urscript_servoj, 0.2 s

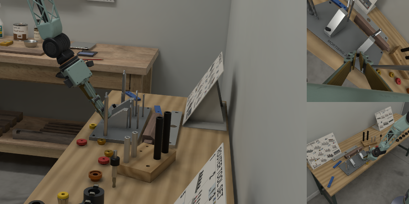R joints 5 24 136 -147 19 129, 723 -123 916, 56 -23 -80, 10 -94 33, 12. Torso joints 13. Camera 386 -1909 1558, 28 91 -30, 96 -27 6
servoj([0.0913, 0.4231, 2.3784, -2.5716, 0.3324, 2.2484])
rq_move(237)
set_torso([0.013])

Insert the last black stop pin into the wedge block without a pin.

servoj([0.0902, 0.4265, 2.3782, -2.5747, 0.3355, 2.2528])
rq_move(218)
